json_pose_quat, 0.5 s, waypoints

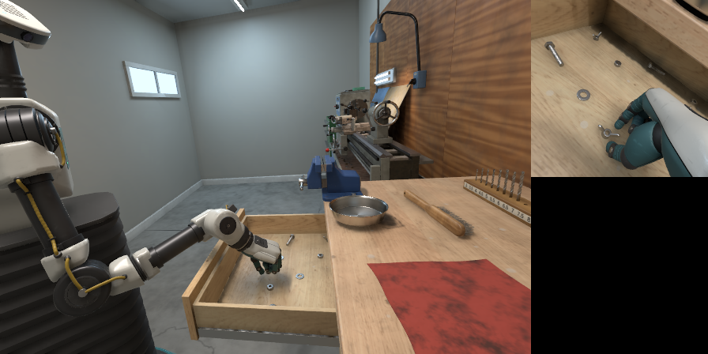R 485 -330 741, 10 19 -98, 86 -50 -1, 10, tips 15 29 124, 16 64 125, 6 43 74, -10 40 66, -21 39 59. Camera 136 -892 1203, 53 80 -26, 81 -57 -10
{"arm": {"position": [0.485, -0.330, 0.741], "rotation": [0.056, -0.863, -0.495, -0.091], "gripper": 0.010, "thumb": [0.015, 0.029, 0.124], "index": [0.016, 0.064, 0.125], "middle": [0.006, 0.043, 0.074], "ring": [-0.010, 0.040, 0.066], "little": [-0.021, 0.039, 0.059]}}

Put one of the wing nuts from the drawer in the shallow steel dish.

{"arm": {"position": [0.485, -0.330, 0.739], "gripper": 0.002, "thumb": [0.015, 0.035, 0.124], "index": [0.015, 0.057, 0.126], "little": [-0.021, 0.040, 0.060]}}
